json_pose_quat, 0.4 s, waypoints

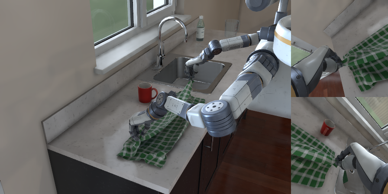R 460 -289 1041, 6 0 -100, 100 1 6, 0, tips 14 40 125, 21 51 126, 6 53 126, -13 47 122, -28 49 109. L 445 304 1041, 6 1 -100, -100 -2 -6, 0, tips 16 -45 124, 17 -56 125, 4 -51 125, -12 -48 122, -28 -50 109. Camera -48 1151 1749, 43 -77 -48, -88 -47 -2
{"right": {"position": [0.460, -0.289, 1.041], "rotation": [0.020, 0.703, 0.711, 0.022], "gripper": 0.000, "thumb": [0.014, 0.040, 0.125], "index": [0.021, 0.051, 0.126], "middle": [0.006, 0.053, 0.126], "ring": [-0.013, 0.047, 0.122], "little": [-0.028, 0.049, 0.109]}, "left": {"position": [0.445, 0.304, 1.041], "rotation": [0.023, -0.714, 0.699, -0.017], "gripper": 0.000, "thumb": [0.016, -0.045, 0.124], "index": [0.017, -0.056, 0.125], "middle": [0.004, -0.051, 0.125], "ring": [-0.012, -0.048, 0.122], "little": [-0.028, -0.050, 0.109]}}

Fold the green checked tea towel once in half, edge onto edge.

{"right": {"position": [0.420, -0.290, 1.002], "rotation": [0.005, 0.703, 0.711, 0.004], "thumb": [0.021, 0.081, 0.101], "index": [0.018, 0.027, 0.114], "middle": [0.005, 0.041, 0.119], "ring": [-0.013, 0.048, 0.122], "little": [-0.027, 0.049, 0.109]}, "left": {"position": [0.403, 0.303, 1.000], "rotation": [0.002, -0.715, 0.699, 0.002], "thumb": [0.020, -0.080, 0.103], "index": [0.020, -0.036, 0.116], "middle": [0.005, -0.041, 0.120]}}
